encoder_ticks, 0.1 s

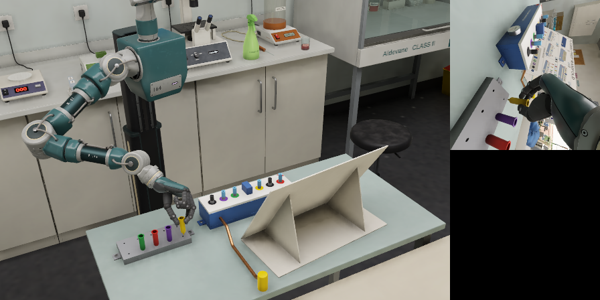R joints 29 66 -47 112 40 -32 -29, 561 -239 77, 64 -28 -71, 39 92 0, 10, tips 15 33 124, 23 59 125, 6 58 125, -9 40 63, -21 39 57. Torso joints 749. Base. Camera 1572 -827 968, -70 52 -49, 62 79 -4
2374,2795,1509,3328,2499,1682,1721,10,15,33,124,23,59,125,6,58,125,-9,40,63,-21,39,57,749,0,0,2048

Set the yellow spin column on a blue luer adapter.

2429,2766,1506,3364,2530,1599,1719,0,15,39,122,23,55,124,6,55,123,-10,40,61,-20,40,55,749,0,0,2048
